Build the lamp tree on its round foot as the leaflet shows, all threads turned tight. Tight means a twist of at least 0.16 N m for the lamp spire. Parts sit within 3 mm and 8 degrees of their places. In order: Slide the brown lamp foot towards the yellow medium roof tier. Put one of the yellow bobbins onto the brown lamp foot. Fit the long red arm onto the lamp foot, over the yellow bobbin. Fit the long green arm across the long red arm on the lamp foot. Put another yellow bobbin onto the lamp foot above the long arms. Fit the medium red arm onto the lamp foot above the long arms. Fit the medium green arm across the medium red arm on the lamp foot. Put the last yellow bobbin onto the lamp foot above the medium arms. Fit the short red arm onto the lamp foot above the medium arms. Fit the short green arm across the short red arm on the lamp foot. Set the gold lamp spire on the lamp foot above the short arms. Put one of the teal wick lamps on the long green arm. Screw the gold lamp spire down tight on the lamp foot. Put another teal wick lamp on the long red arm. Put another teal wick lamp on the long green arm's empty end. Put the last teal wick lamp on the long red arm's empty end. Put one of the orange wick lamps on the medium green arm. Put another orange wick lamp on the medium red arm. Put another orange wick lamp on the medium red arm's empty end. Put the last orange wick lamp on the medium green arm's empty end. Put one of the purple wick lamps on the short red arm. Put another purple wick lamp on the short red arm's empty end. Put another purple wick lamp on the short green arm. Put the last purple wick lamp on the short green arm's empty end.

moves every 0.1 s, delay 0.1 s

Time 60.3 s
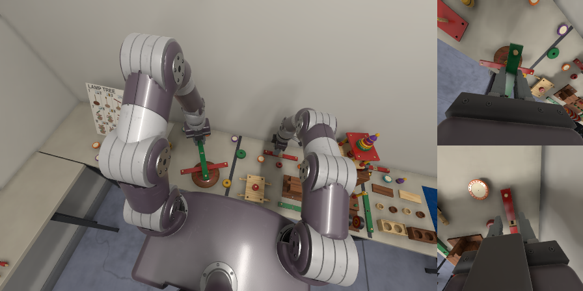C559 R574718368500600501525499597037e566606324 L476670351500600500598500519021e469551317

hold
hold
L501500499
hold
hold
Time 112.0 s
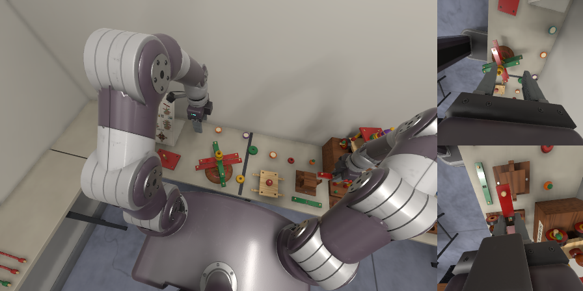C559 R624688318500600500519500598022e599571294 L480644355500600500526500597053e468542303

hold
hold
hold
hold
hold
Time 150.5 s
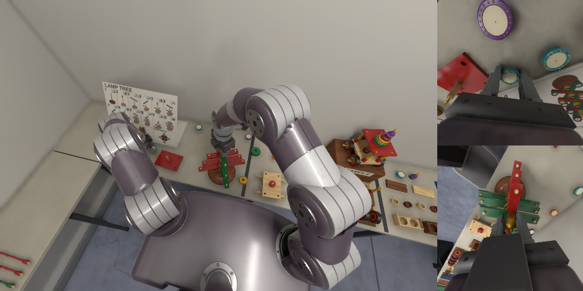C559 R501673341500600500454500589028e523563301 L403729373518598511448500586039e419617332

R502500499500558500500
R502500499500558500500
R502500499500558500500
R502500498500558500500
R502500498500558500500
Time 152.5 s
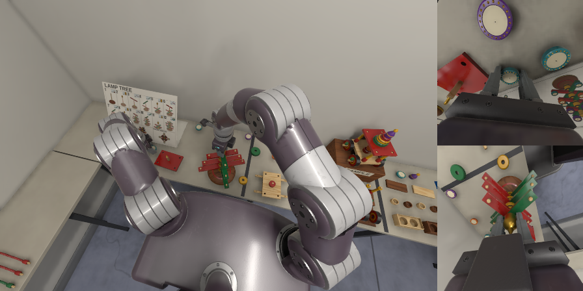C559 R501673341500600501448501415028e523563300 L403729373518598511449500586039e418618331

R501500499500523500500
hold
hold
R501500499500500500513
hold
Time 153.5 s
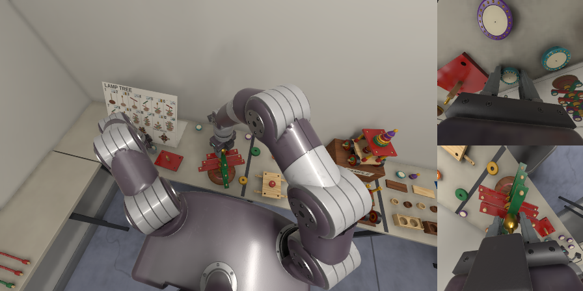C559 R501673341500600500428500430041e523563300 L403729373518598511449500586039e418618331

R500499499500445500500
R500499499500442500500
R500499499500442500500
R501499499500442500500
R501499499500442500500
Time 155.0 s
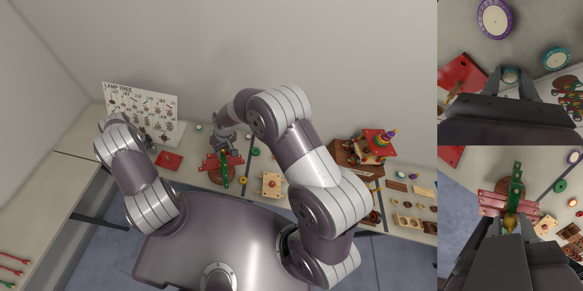C559 R501673341499600501569500573041e523563300 L403729373518598511449500586039e418618331

R501500499500442500500
R501499499500442500500
R501499499500442500500
R500499499501443500500
R500499499501443500500
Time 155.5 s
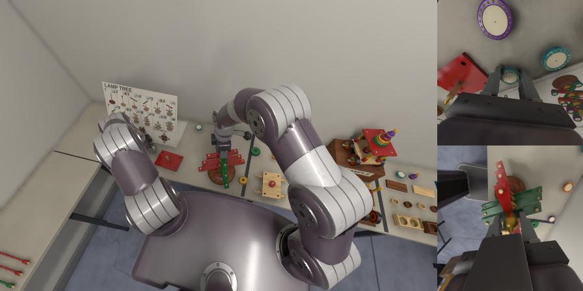C559 R501673341499600500482500598041e523563300 L403729373518598511449500586039e418618331

R501499499500442500500
R501499499500442500500
R501499499500442500500
R501499499501442500500
R500500499501442500500
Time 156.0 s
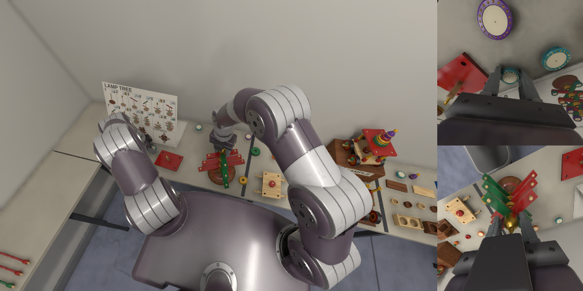C559 R501673341500600500406500534041e523563300 L403729373518598511449500586039e418618331

R500500499500446500500
R501499499500465500500
R501499499
hold
hold
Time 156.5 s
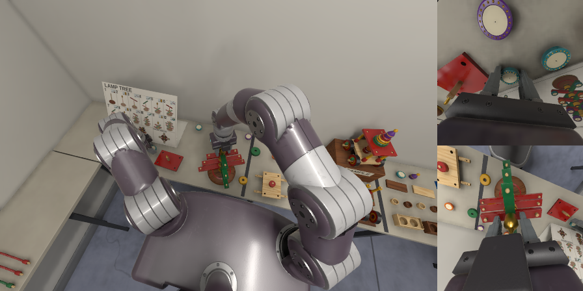C559 R501673341500600500404500473041e523563300 L403729373518598511449500586039e418618331

R501499499500500500460
hold
hold
hold
R501499499500504500500
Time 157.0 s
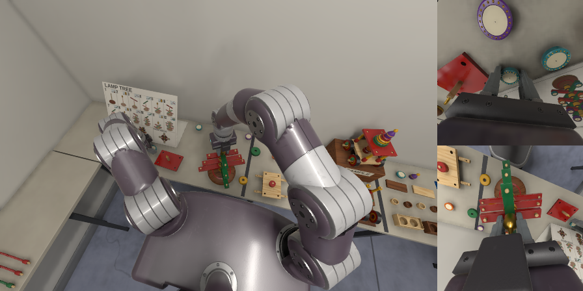C559 R501673341500600500404500473028e523563300 L403729373518598511448500586039e418618332

R501499499500523500500
R501499499500545501500
R501499499500556500500
R501499499500558500500
R502499499500558500500
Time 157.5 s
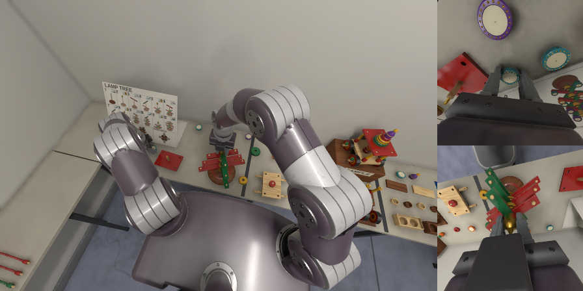C559 R501673341500600500406500535028e523563300 L403729373518598511448500586039e418618331

R502499499500558500500
R502499499500558500500
R502499499500558500500
R502499499500558500500
R502499499500558500500
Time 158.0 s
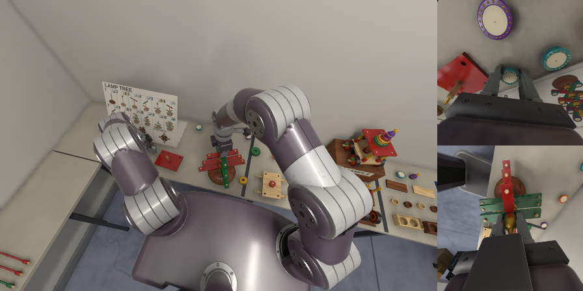C559 R501673341499600500483500599028e523563300 L403729373518598511448500586039e419617331

R502499499500558500500
R502499499500558500500
R502499498500557500500
R502499498500558500500
R502499498500558500500
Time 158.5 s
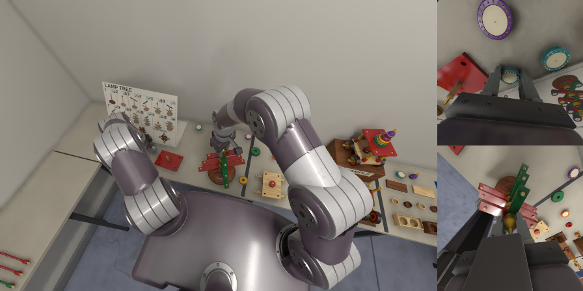C559 R501673341499600500583501556028e523563300 L403729373518598511449500586039e418617331

R502499498500558500500
R502499498500558500500
R502500498500558500500
R502500498500558500500
R502500498500557500500
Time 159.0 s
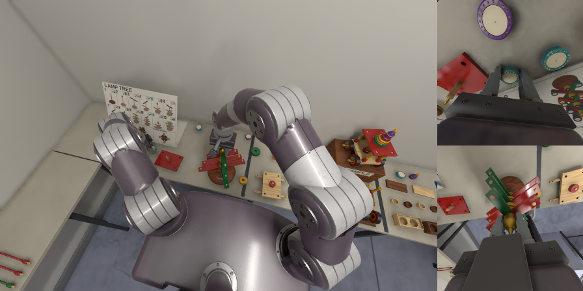C559 R501673341499600501590501457028e523563300 L403729373518598511449500586039e418617331

R501500498500558500500
R501500498500558500500
R501500498500558500500
R501500498500558500500
R501500498500557500500
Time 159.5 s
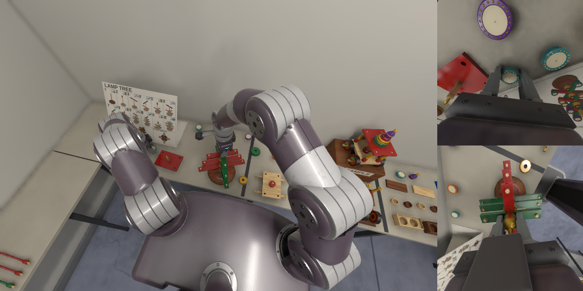C559 R501673341500600501518501402028e523563300 L403729373518598511449500586039e418618331

R501500498500558500500
R501500498500558500500
R501500499500554500500
R501500499500535500500
hold
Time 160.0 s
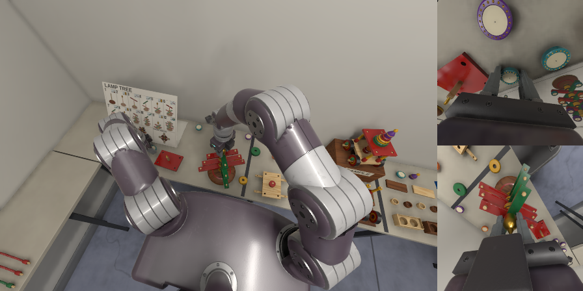C559 R501673341500600500428500431028e523563300 L403729373518598511448500586039e418618331

hold
R501500499500500500500
hold
R501500499500500500513
hold
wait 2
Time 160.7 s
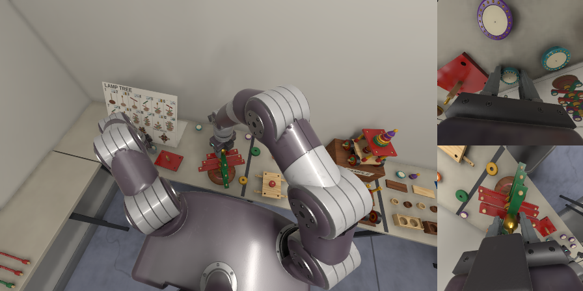C559 R501673341500600500424500435041e523563300 L403729373518598511448500586039e418618331

R501498499500496500500
R501499499500477500500
R501499499500456500500
R500499499500444500500
R500499499500442500500
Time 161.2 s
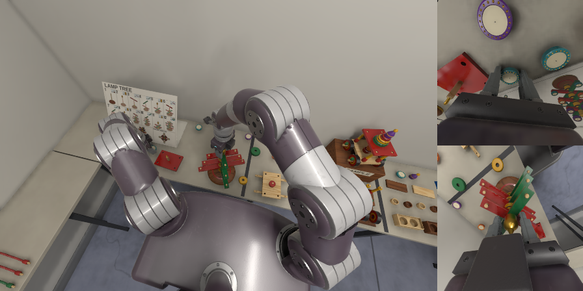C559 R501673341500600500449500414041e523563300 L403729373518598511448500586039e418618331

R500499499500442500500
R501499499500443500500
R501499499500442500500
R501500499500442500500
R501500499499442500500
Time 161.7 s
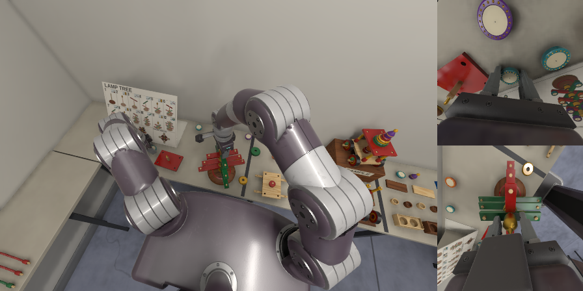C559 R501673341500600501548501413041e523563300 L403729373518598511448500586039e418618331

R501499499499442500500
R500499499500442500500
R500499498500442500500
R501499498500442500500
R501499499500443500500
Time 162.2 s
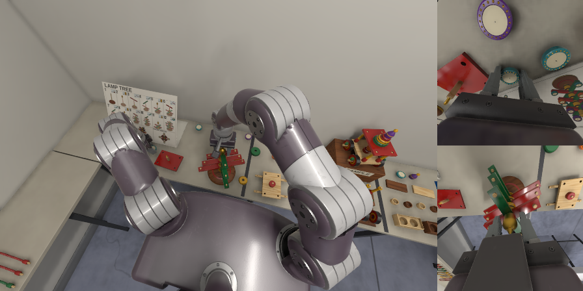C559 R501673341500600501600500498041e523563300 L403729373518598511448500586039e418618331

R501500499500443500500
R500499499500442500500
R500499499500442500500
R501499499500442500500
R501500499500442500500
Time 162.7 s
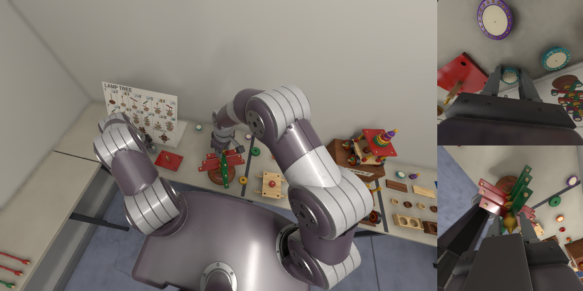C559 R501673341499600501552500585041e523563300 L403729373518598511448500586039e418618331

R501499499500442500500
R501499499500443500500
R501499499500443500500
R501499499500442500500
R500499499500442500500
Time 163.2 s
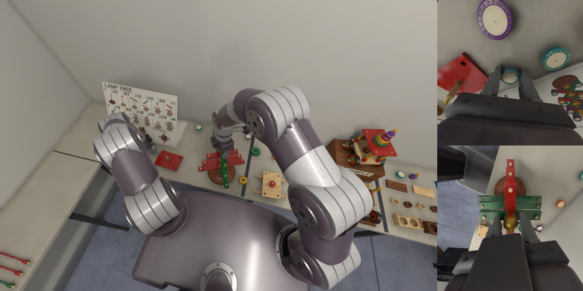C559 R501673341499600500453500588041e523563300 L403729373518598511448500586039e418618331

R500500499500442500500
R501500498500442500500
R501499498500442501500
R501499499500446501500
R501499499500466500500
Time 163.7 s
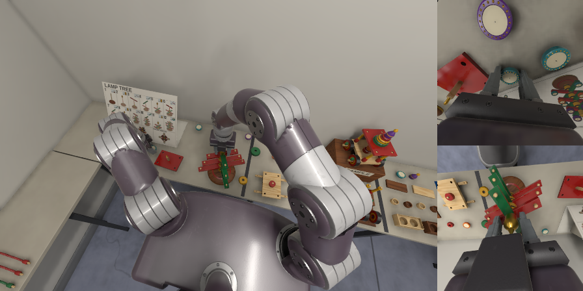C559 R501673341500600500400500503041e523563300 L403729373518598511448500586039e418618331

R501499499501487500500
R500499499
hold
R500499499500500500460
hold
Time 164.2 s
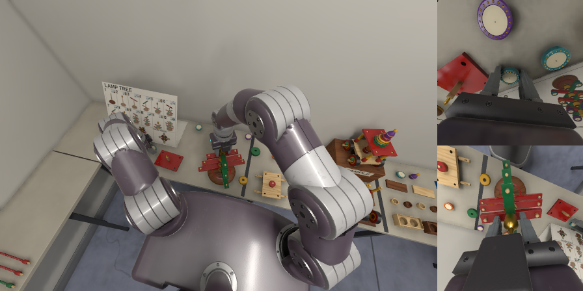C559 R501673341500600500404500473041e523563300 L403729373518598511448500586039e418618331

hold
hold
R501500499500504500500
R501500499500524500500
R501500499500545500500
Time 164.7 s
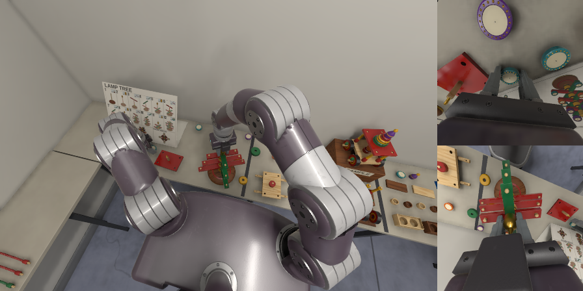C559 R501673341500600500403500474028e523563300 L403729373518598511448500586039e418618331

R501500499500555500500
R502500499500557500500
R502500499500558500500
R502500499500558500500
R502500499500558500500
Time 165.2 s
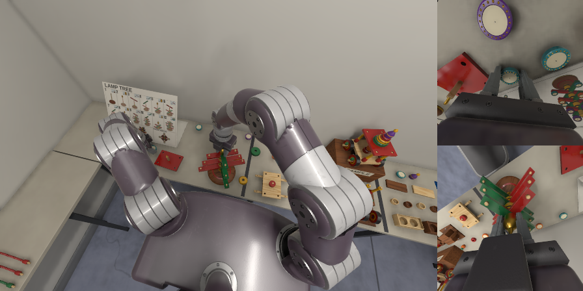C559 R501673341500600500421500562028e523563301 L403729373518598511448500586039e419618332

R502500499500558500500
R502500499500558500500 L501500498
R502500499500558500500
R502500499500558500500
R502500499500558500500
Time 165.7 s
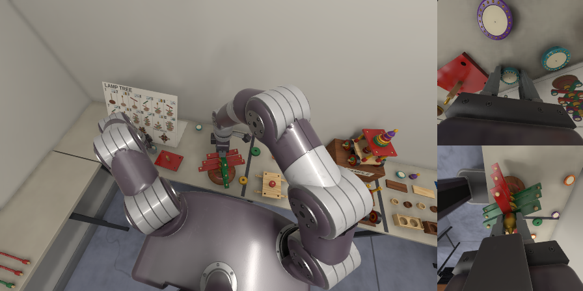C559 R501673341499600500514500599028e523563300 L403729373518598511448500586039e418617331

R502500498500558500500
R502500498500558500500
R502500498500558500500
R502500498500558500500
R502500498500557500500
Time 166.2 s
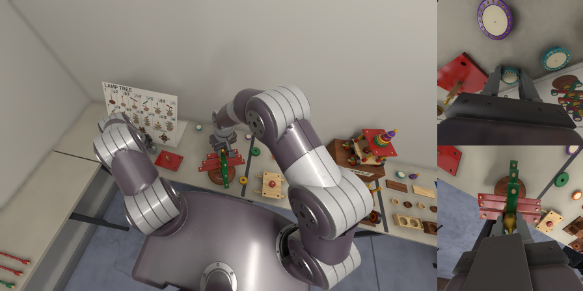C559 R501673341499600501596501528028e523563300 L403729373518598511448500586039e418617331

R502500498500557500500
R502500498500558500500
R502500498500558500500
R501500498500558500500
R501500498500558500500
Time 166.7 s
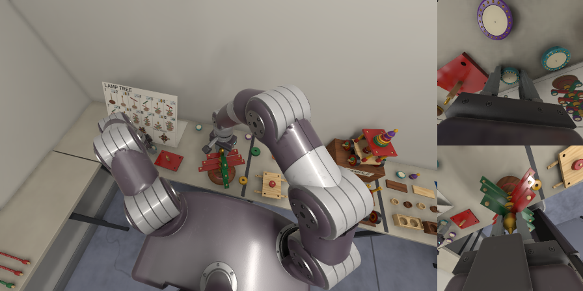C559 R501673341499600501573501431028e523563300 L403729373518598511448500586039e418617331

R501500498500558500500
R501500498500558500500
R501500498500558500500
R501500498500558500500
R501500499500558500500
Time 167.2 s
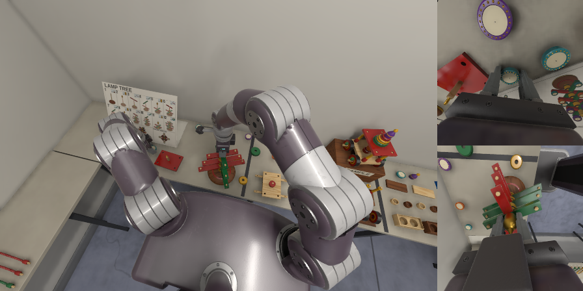C559 R501673341500600501487501401028e523563300 L403729373518598511448500586039e418617331

R501500499500554500500
R501500499500535500500
hold
R501500499500502500500
hold
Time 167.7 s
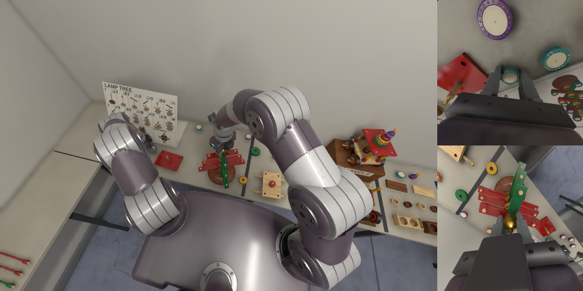C559 R501673341500600500424500435028e523563300 L403729373518598511448500586039e418617331

R501500499500500500513
hold
hold
hold
R501499499500496500500
